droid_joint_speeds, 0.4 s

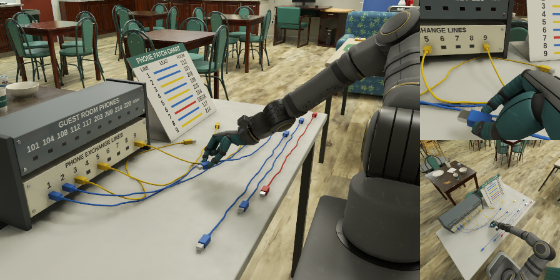R joints 94 59 53 111 51 10 -68, 472 -226 883, 37 56 -74, 83 -55 0, 5, tips 13 27 104, 13 50 105, 6 38 53. Torso joints 571. Base. Camera 114 560 1312, 38 -84 -39, -91 -41 0

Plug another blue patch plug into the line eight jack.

[-0.03, 0.73, 0.61, -0.02, -0.37, -1.28, 0.32, 1.00, 0.000, 0.000, 0.000, 0.000, 0.000, 0.000, 0.000, 0.000, 0.000, 0.000, 0.000, 0.000, 0.000]
